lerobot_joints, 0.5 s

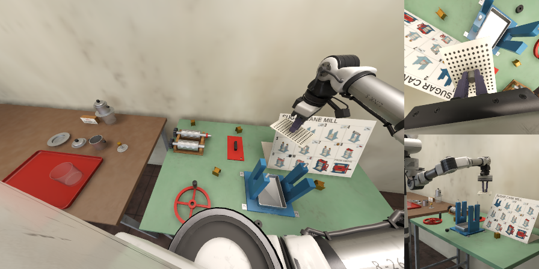R joints 72 111 -85 94 -69 93 -31, 720 -198 302, 1 -1 -100, -81 59 -1, 15. Torso joints 680. Base. Camera 245 25 671, 64 22 -73, 32 -95 0
{"j1.pos": 72.3, "j2.pos": 111.0, "j3.pos": -85.1, "j4.pos": 93.9, "j5.pos": -69.2, "j6.pos": 92.8, "j7.pos": -30.8, "grip.pos": 13, "t1.pos": 680.3, "forward.pos": 0.0, "left.pos": 0.0, "turn_left.pos": 0.0}

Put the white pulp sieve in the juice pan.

{"j1.pos": 90.6, "j2.pos": 108.9, "j3.pos": -78.8, "j4.pos": 117.5, "j5.pos": -68.6, "j6.pos": 90.7, "j7.pos": 8.7, "grip.pos": 0, "t1.pos": 680.0, "forward.pos": 0.1, "left.pos": -0.2, "turn_left.pos": 0.0}
